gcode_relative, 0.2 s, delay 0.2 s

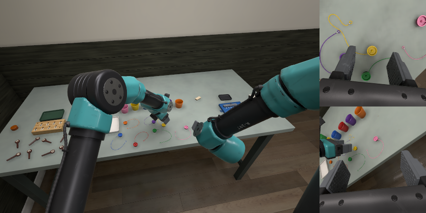R 477 -257 203, 83 -3 -55, -28 -88 -38, 94. L 700 -99 72, 25 -36 -90, -81 -58 0, 59. Camera 54 -9 729, 75 -8 -66, -11 -99 0

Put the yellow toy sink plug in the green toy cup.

T2 G91 G1 X1.7 Y-3.5 Z-6.2 A0.0 B0.0 C0.0 S52.9
